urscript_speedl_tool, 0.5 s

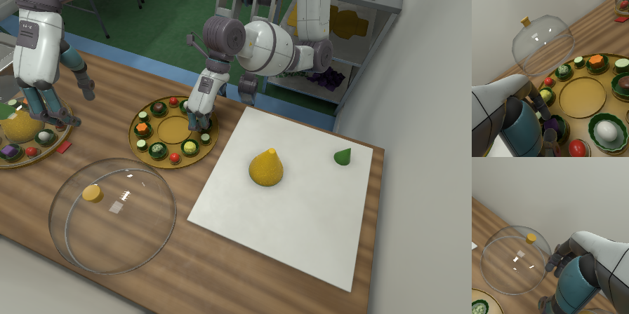R -315 387 341, 0 100 0, -27 0 -96, 48, tips 21 24 153, 34 92 155, 9 92 154. L -80 591 459, 0 100 0, 37 0 93, 10, tips 24 -36 133, 26 -76 136, 9 -56 79. Base. Camera 624, 2 87 50, 100 -3 0

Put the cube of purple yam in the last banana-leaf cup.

speedl(in_tool([0.000, 0.000, 0.000, 0.00, 0.00, 0.00]), a=5) # right
rq_move(152) # right
set_thumb([0.000, 0.000, 0.000]) # right
set_index([0.000, 0.000, 0.000]) # right
set_middle([0.000, 0.000, 0.000]) # right
speedl(in_tool([0.000, 0.000, 0.015, 0.00, 0.00, 0.01]), a=5) # left
rq_move(223) # left
set_thumb([0.000, 0.012, 0.001]) # left
set_index([-0.001, -0.011, 0.001]) # left
set_middle([0.000, 0.000, 0.000]) # left
set_base([0.000, 0.000, 0.000])
